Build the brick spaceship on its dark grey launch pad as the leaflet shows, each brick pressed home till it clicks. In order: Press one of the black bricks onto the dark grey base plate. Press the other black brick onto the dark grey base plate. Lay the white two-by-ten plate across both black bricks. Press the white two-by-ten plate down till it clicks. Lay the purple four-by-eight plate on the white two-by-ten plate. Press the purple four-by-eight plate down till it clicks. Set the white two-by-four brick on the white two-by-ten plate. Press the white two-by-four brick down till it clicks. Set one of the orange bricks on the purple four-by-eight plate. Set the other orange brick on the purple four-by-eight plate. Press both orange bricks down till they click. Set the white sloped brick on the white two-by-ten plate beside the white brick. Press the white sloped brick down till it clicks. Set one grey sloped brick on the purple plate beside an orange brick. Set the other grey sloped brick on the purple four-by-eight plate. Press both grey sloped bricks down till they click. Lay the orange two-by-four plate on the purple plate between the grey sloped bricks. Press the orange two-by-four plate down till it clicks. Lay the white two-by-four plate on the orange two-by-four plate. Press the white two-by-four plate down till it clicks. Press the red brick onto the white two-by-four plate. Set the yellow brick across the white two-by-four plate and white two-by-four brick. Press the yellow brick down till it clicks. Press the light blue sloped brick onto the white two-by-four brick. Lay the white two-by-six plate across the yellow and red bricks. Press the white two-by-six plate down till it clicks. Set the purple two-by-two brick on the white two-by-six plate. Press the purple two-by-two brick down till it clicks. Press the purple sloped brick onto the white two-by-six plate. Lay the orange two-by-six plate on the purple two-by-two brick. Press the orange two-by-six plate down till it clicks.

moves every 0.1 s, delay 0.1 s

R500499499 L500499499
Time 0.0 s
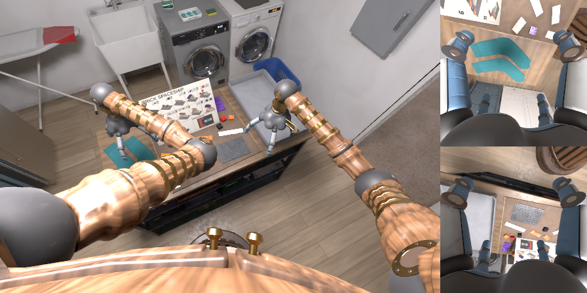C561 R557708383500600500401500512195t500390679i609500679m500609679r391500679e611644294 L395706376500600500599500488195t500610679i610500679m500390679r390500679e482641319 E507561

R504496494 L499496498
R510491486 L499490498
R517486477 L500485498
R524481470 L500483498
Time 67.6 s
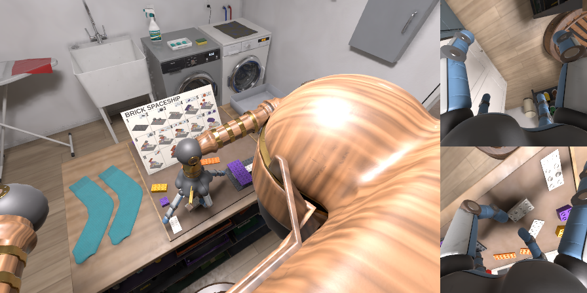C548 R473687346500600500431500572039t500471663i646500658m500529663r354500657e566596384 L322650224500600500565500576195t500610679i610500679m500390679r390500679e401591289 E450548

R498500496
hold
hold
R499507500
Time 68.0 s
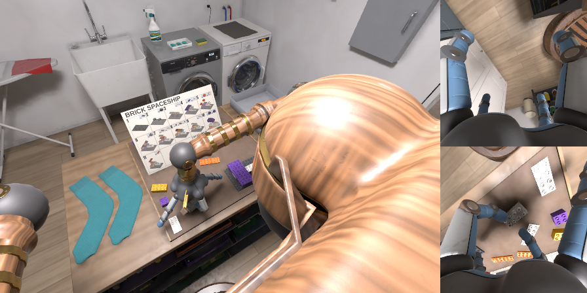C548 R471688345500600500432500573040t500470663i646500658m500530663r354500657e565596385 L322650224500600500565500576195t500610679i610500679m500390679r390500679e401591289 E450548

R499515500
R499516499
R500514498
R501508498
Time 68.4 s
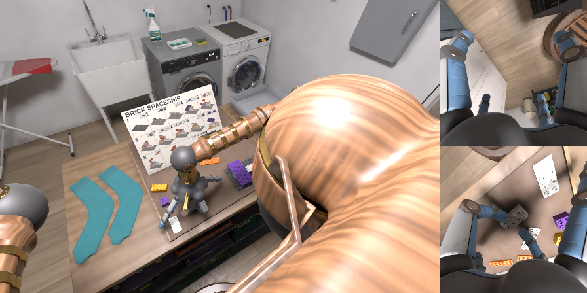C548 R471694345500600500432500573040t500470663i646500658m500530663r354500657e565600384 L322650224500600500565500576195t500610679i610500679m500390679r390500679e401591289 E450548

hold
R500499499
Rt500506500m500494500
Rt500512500m500489500
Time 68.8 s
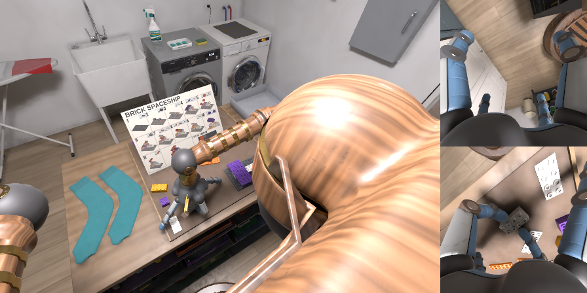C548 R471695345500600500432500573037t500472663i646500658m500529663r354500657e565601383 L322650224500600500565500576195t500610679i610500679m500390679r390500679e401591289 E450548

Rt500512500m500488500
Rt500503498i499500501m500494497r502500502
Rt500502497i497500503m500494495r505500504
Rt500502496i496500503m500495495
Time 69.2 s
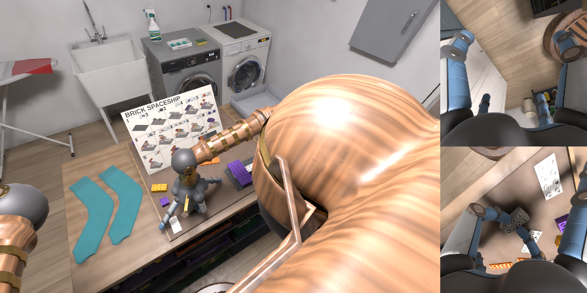C548 R471695345500600500432500573025t500478663i645500658m500522663r356500659e565601384 L322650224500600500565500576195t500610679i610500679m500390679r390500679e401591289 E450548

Rt500505497i496500503m500493496r504500503
Rt500506497i497500503r505500504
Ri493500505m500492496r506500505
Rt500507496m500491495r506500505
Rm500490494r505500503
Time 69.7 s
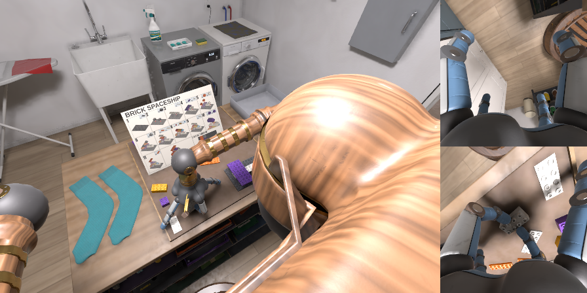C548 R471695345500600500432500573025t500478663i638500664m500522663r363500665e565601384 L322650224500600500565500576195t500610679i610500679m500390679r390500679e401591289 E450548

Rt500508495i496500503m500489493r503500502
Ri496500503m500488493r502500501
R501495500t500509494i496500503m500487492r503500502
R504488502i496500502r504500503
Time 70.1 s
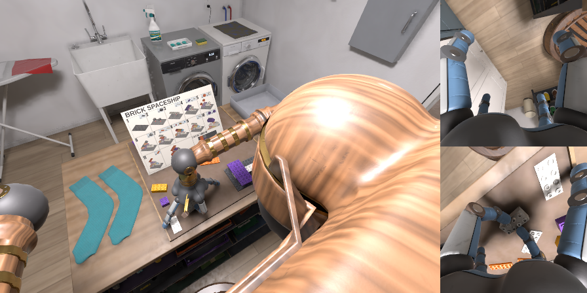C548 R471695345500600500432500573024t500478663i632500668m500522663r367500668e565600384 L322650224500600500565500576195t500610679i610500679m500390679r390500679e401591289 E450548

R513482507500501500500i496500502m500485490r504500503
R524478515500503500500t500510493i497500502r504500502
R532477520500504500500i497500502m500484489r502500501e538471491
R537478524500504500500t500511492i497500502m500483488r502500501e542468486
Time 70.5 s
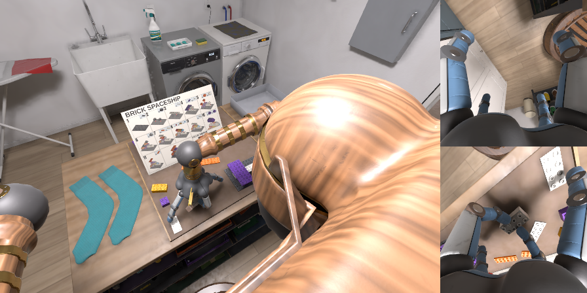C548 R479687351500600500434500575024t500479663i628500671m500523664r373500671e578591381 L322650224500600500565500576195t500610679i610500679m500390679r390500679e401591289 E450548

R539481526500505500500i497500502r503500501e544469481
R540485526500505500500t500512491i497500502m500482487r504500502
R541490526500505499500
R542493527500505499500t500513491i497500501m500480486r503500502
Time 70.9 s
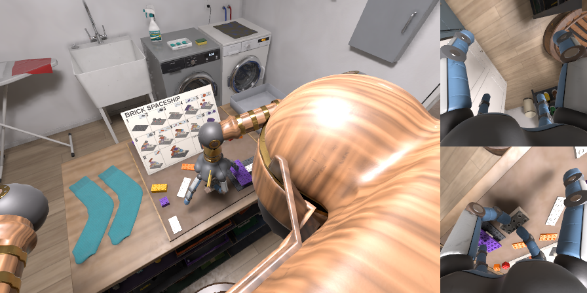C548 R496679362499600500439500579024t500479663i624500673m500523664r376500673e598578370 L322650224500600500565500576195t500610679i610500679m500390679r390500679e401591289 E450548

R542495528501504500500
R542497527501504500500t500514490i497500501m500479485r504500502e526467478
R543499527500505499500t500514489i497500502m500478484r504500502e513447489
R542500528500505499500e505445493
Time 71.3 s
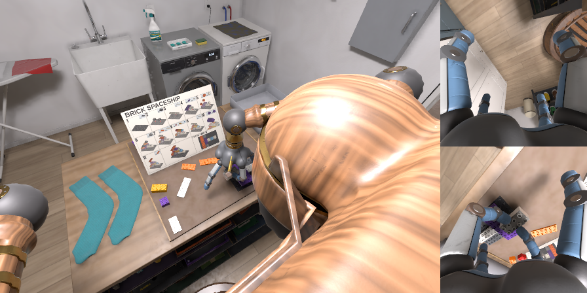C548 R514678375500600500445500583024t500479663i621500674m500523664r379500675e609562360 L321650224500600500565500576195t500610679i610500679m500390679r390500679e400591289 E450548

R540503526500505500500t500515489i496500502m500477483r503500501e501456493
R538506524500504500500e504474491
R530509519501503500500e506494492
R518512510501502500500i498500501r501500501
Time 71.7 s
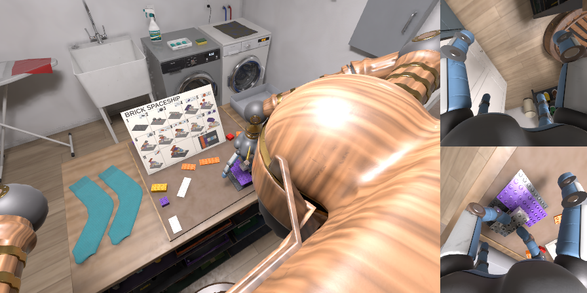C548 R532680387500600500450500587024t500479664i617500677m500523664r383500676e612550356 L321650224500600500565500576195t500610679i610500679m500390679r390500679e401591289 E450548

R508510503
R502504500
hold
hold
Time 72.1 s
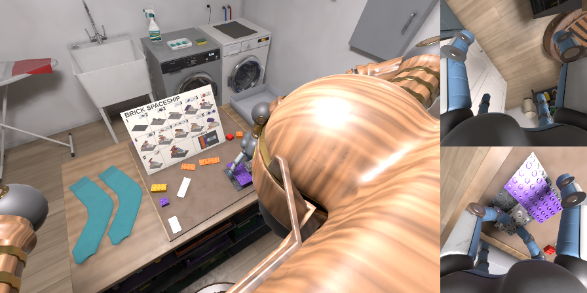C548 R535684389500600500451500587024t500479664i615500677m500523664r384500677e613552355 L321650224500600500565500576195t500610679i610500679m500390679r390500679e400591289 E450548

hold
R500500497
R499501496
R498502497
